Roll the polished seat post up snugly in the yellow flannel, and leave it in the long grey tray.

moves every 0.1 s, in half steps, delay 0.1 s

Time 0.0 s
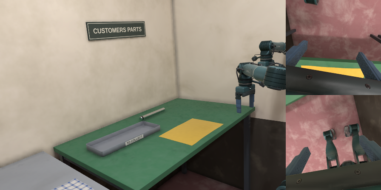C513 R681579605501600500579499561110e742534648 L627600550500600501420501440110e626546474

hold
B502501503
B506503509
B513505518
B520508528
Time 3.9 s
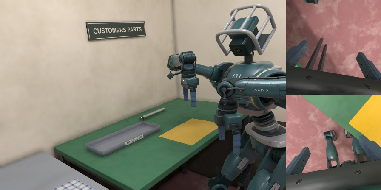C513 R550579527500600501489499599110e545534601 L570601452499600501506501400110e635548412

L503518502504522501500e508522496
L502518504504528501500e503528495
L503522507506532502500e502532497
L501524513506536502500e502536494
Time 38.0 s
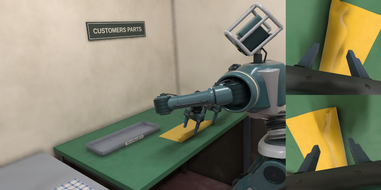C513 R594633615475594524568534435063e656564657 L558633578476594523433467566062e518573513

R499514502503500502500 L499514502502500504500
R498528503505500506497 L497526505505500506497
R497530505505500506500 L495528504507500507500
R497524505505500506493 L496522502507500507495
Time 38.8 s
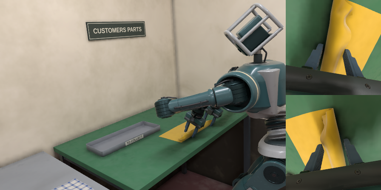C513 R593640616471591528566541437036e655569656 L557639579470591528435459564037e519577513

hold
hold
R500500500
R500500500497500498493 L500500500497500498493
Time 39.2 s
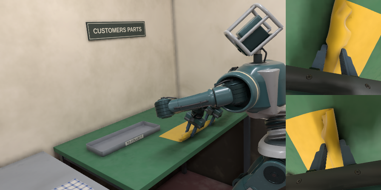C513 R593640616471591529566541437029e655569656 L557639579470591528435459564029e519577513

R499500502489500488500 L499500502489500488500
R498502503479500478500 L499500502479500478500
R498502503474500472500 L496500502472498473500
R498502503472500470500 L496500502472498470500
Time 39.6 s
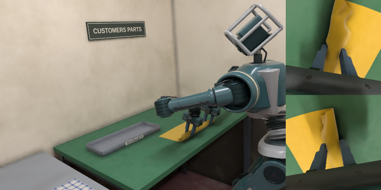C513 R593640616485598515570522432029e655567657 L556640580484598514430479568029e518576514

R497500500476500476504 L496500502478500475500
R499500502483500483513 L499500502484500484513
R500500500 L500500500491500491500
R500500500498500499500
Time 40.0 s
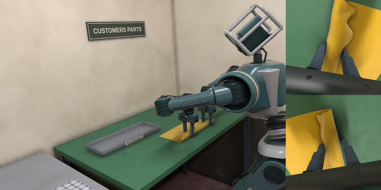C513 R592640617498600502572503431042e654567656 L556639580498600501428498570042e519576515

hold
R500498500502500501505 L500500500500500503505
R501494498509500509500 L503494500509500511500
R503492500517500517509 L504490498519500518509
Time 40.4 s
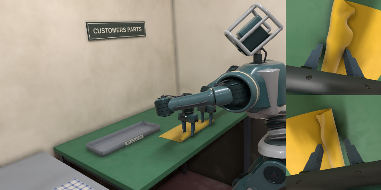C513 R592640617497600503572505431047e654567656 L556639580496600502428496570047e519576515

R503496500524500524500 L501496498524500524500e497494490
R500502500526500528494 L497502500525500527494
R497504500519500521500 L498504503519500521500
R496504502511500512470 L498506503512500511472
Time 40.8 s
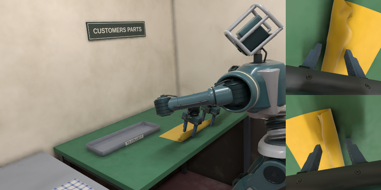C513 R593640616478595522568531434050e655568657 L556639580477595521432469566050e518575514

R496504502
L500502500502500501500
R500500500
hold
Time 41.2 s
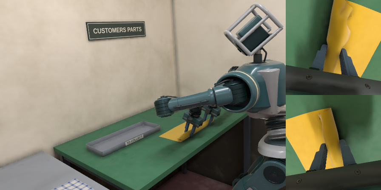C513 R592640617475594523568534435029e655568657 L556639580475594524433466565029e518576513

hold
R500502500500500497492e494490501 L500500500497500498492
R499502502488500486500 L497502500485500487500
R498502503474500472500 L496502502472500473500
R498504506461500458500 L493504503460498460500
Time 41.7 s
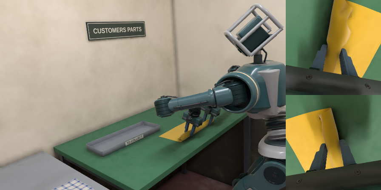C513 R592640617479596520569529434029e655566657 L556639580479596519431472567029e518576514

R498504506452500449500 L493502503451498451500
R497502505449500447500 L493500503449498447500
R497500505451500448504 L495498504452498449504e520514551
R499500502462500461500 L498498503465500463500
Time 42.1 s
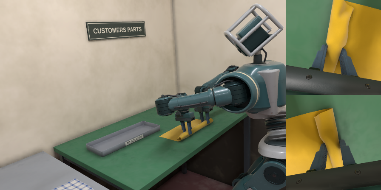C513 R591640618519596482569474433029e646568654 L554639581519596480431528567029e521577523

R500500500477500477510 L499496502477500477510
R501500498490500490509 L500498500488500489509
R499500502502500501505 L499500502500500503505
R499498504526500523500 L499498502523500526500
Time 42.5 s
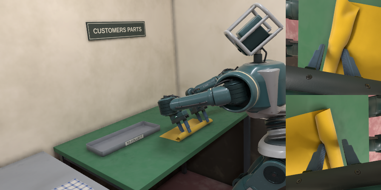C513 R591640618533588467564453439038e643570653 L554639582534588467437547561038e523579527

R499496504548500546516 L497496500546500549518
R500496500556500556500 L498498499556500559500e474466443
R498500499556498559500e536470511 L500500500557502557500e483468459
R498502499550498555494 L500502503552502551494
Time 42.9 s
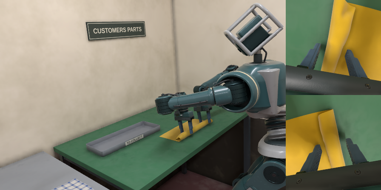C513 R591640619500600502572501430056e652563656 L554639582498600499428499569056e518572516

R497502500537500541500 L499504504540502538500
R496504502523500526471 L499504504524500524472
R496504502511500512500 L498502503511500512500
hold
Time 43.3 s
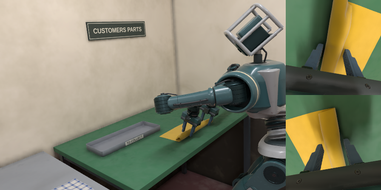C513 R590640619473593525567537436037e654565656 L554639582473593525433464565037e518573515

L498500499500500500500
hold
hold
R500502503494500491492 L497502500493500493492e500492503
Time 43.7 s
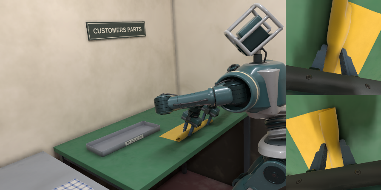C513 R590640619473593526567538436029e653565656 L554639582473593525433463565029e518573514

R499502504476500471500 L496504502472500473500
R497504508457500453500 L493504503453498455500
R496504509445500442500 L493502503444498444500
R495500507443500443504 L494498505445498442504
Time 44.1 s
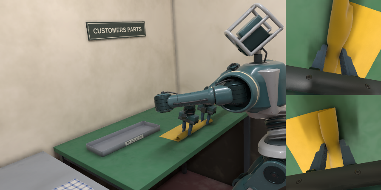C513 R589640620497600504572505431029e650563656 L553640583497600502428496570029e519572519

R496498502453500455500 L495496504456498452500
R498498499469500468500 L499496502469500468500
R501498498484500484500 L500498500484500484500
hold
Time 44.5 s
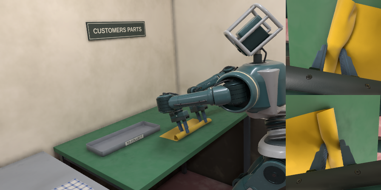C513 R588640620526593475567464435029e643567653 L552639584526593474433537565029e522575526

R500500500498500499500
hold
L499498502
hold
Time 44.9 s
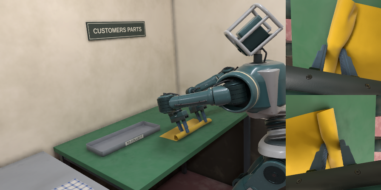C513 R588640620529592473566460436029e643568653 L552639584528592472434540564029e522575526

hold
R500500500500500500513 L500500500500500500513
hold
hold
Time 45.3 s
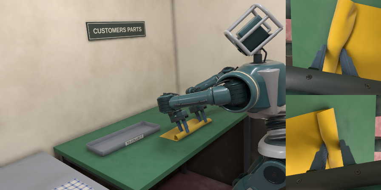C513 R588640620528592473566461436037e643568653 L552639584528592472434540564040e522575526

hold
R500500500500500500505 L500500500500498500505
R500498500514500515500 L500498500514500515500
R499496502536500535509 L500496500535500537509
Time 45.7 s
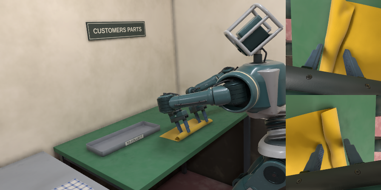C513 R588640620528592473566461436047e643568653 L552639584528592472434540564047e522575526

R500496503550500550500e543454515 L498496499548500551500e479466453
R500500500554500555500 L498500499551502556500
R500502500551498553494 L499502502552502554494e491480474
R497502500537498541500 L499504504540502540500
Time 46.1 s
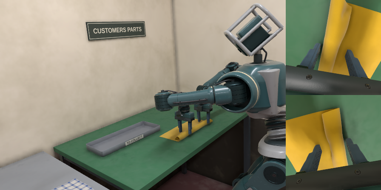C513 R589640621495600506572508431056e651560656 L552639584494600504428493569056e518570517

R494504501523500526468 L498504506526500526468
R496504502512500514500 L498504503514500512500
hold
hold
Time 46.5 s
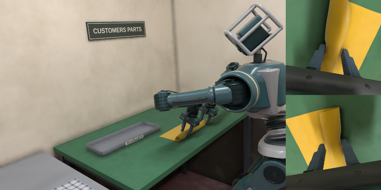C513 R588640621473593526567538436029e652561656 L552639584473593526434463565029e518570516

hold
hold
R499500502496500495493 L497500500495500497493
R499502504480500476504 L496502502476500478504
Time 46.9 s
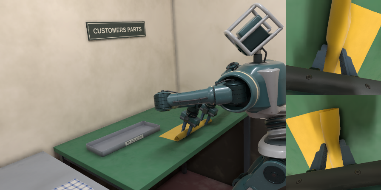C513 R588640621474593525567536435029e652561656 L551639584474593525433464565029e518569516

R498502506461500455500 L493502503457498457500
R497502508445500442500e476518496 L493502503444498444500
R495500507440500439500e464540489 L495500504442498440500
R498498503448500452500e453534484 L498498503452498449500
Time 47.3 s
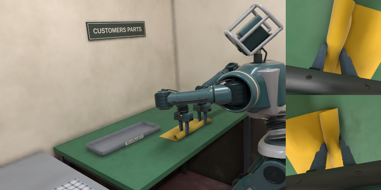C513 R587640622508600494572491431029e649561655 L550639585506600492429510569029e519569520

R498498499465500466513 L499496502466500464513
R500498497483500483500 L500496500484500481500
hold
R500500500
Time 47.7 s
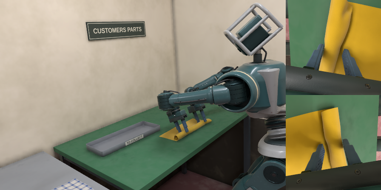C513 R587640622529592472566460436042e641567652 L550639586529592472434540564042e523573528

R499500502505500503505 L499500502504500505505
R500498503523500523500 L499498502522500525500
R500494503543500543509 L498496499542500544509
R500496500554500552500 L498496499551500553500e478462451
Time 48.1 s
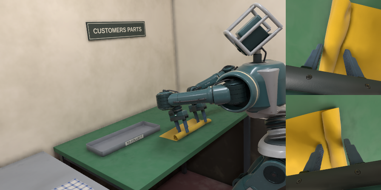C513 R587639622512599489571484432055e647563655 L550639586511599488429516569056e520569522

R500502500554500555500e535470510 L499502502553500557500
R500504500546500549494e517482504 L500504503547502548494e494480481
R496502499531498536500 L500502503535502534500
R494504501518498520472 L498504503521500519473
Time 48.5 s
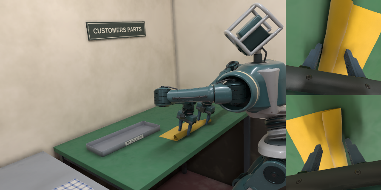C513 R586640622476595523568533435050e651559656 L550639586476595522432467566050e518565518

R498506503509500509500
hold
hold
hold
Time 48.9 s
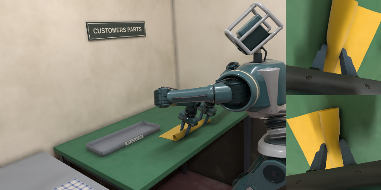C513 R586640622473593526567538436029e651560656 L550639586473593525433463565029e518566517

hold
R499500502491500489493 L497502500491500491493
R499502504470500467500 L496502502469500471500
R495502507454500451504 L493502503450498453504
